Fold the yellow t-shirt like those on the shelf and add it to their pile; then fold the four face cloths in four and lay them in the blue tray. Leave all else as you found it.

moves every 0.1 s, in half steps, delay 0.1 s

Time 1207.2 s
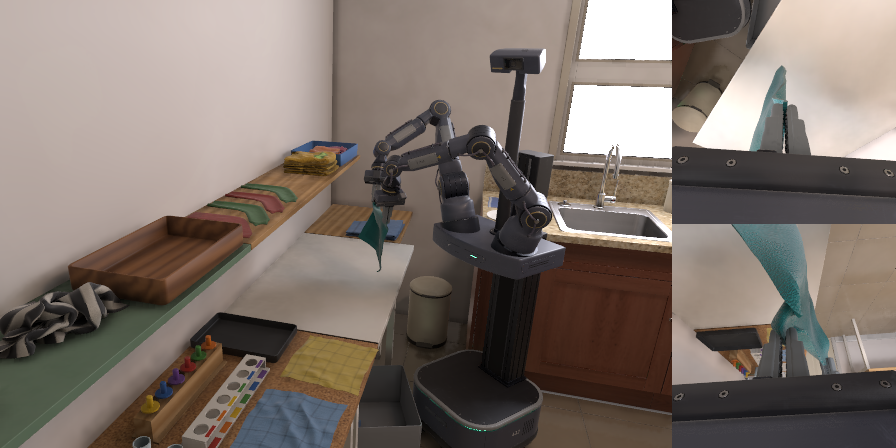C519 R540652745488580442598500479004e611567808 L548655700497599511403499476002e620572665

R502530490486482504500 L502470484473518492500
R504536483482478503500 L501468487473512494500
R505542476477476501500 L501464491472506495500
R505546472475474502500 L502462495472502495500
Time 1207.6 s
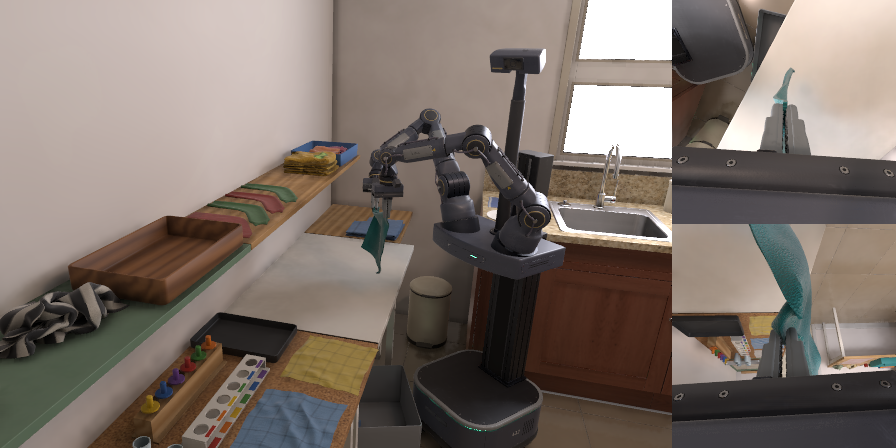C519 R540659742495573431600499492004e602580820 L548649698501600495401500483002e618573672

R505548470475476502500 L502462495474500496500
R507546465475484502500 L499468498484500498500
R508546457472494501500 L500472504
R507544456471500499500 L499472507
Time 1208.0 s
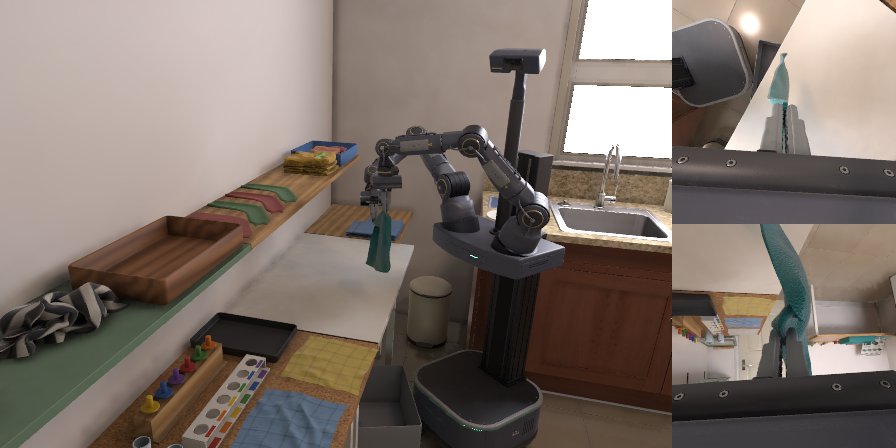C519 R541669734503558418600500504004e592602830 L547643698503598482401500483002e617574678

R507540460473502498510 L499474509
R505526476485502500506 L500482504
hold
R503500501501500502500
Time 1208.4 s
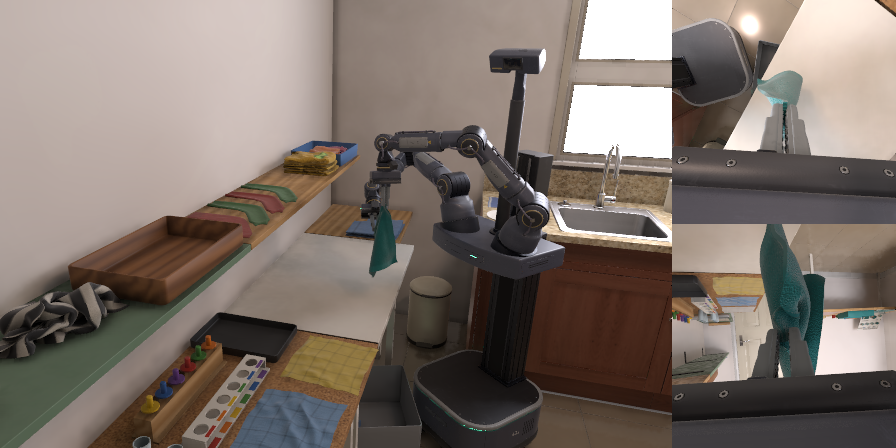C519 R542675729503547412600500503011e589616833 L547639699503598482401500483002e617574679

hold
hold
R500498500500500500510
L504498500
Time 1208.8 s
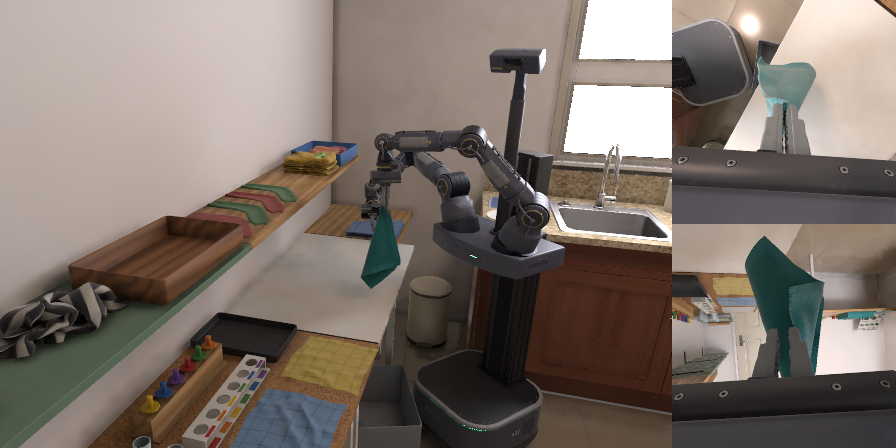C519 R542675729503547412600500504010e589616833 L547640699503598482401500483002e617574679

hold
hold
R504498498500502500510
hold
